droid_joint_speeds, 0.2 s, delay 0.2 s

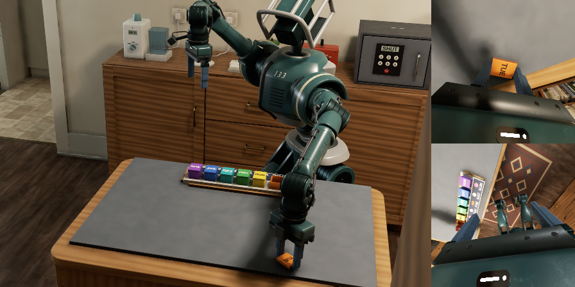R joints 132 4 -100 71 -48 98 -114, 415 31 296, 0 0 -100, 0 -100 0, 110. L joints -59 122 7 39 146 -73 156, 419 688 31, 1 0 -100, -29 96 -1, 47. Torso joints 302. Base. Camera 1068 1700 905, -36 -83 -43, -92 39 3

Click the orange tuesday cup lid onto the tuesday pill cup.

[0.00, -0.01, 0.00, -0.02, 0.00, 0.01, -0.01, 0.00, 1.07, -0.01, -0.50, 0.85, -0.39, 0.03, 0.17, 0.65, -0.003, 0.000, 0.000, 0.00]
